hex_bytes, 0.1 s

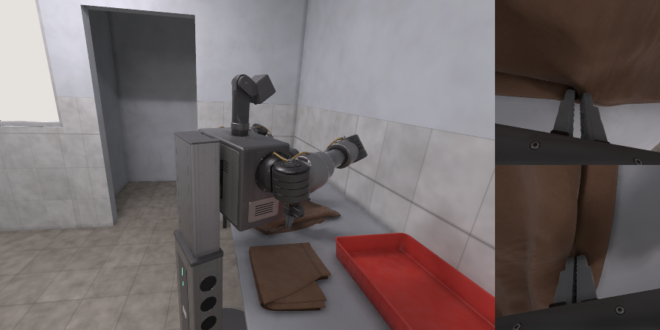R 228 621 1010, -6 100 7, 66 9 -75, 2. L 206 619 1246, -23 95 -20, -72 -31 -63, 10. Base. Camera 638, 1 30 95, 100 -4 0

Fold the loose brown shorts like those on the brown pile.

800800800800800800FEB7FE8068088097FF802F09800800800
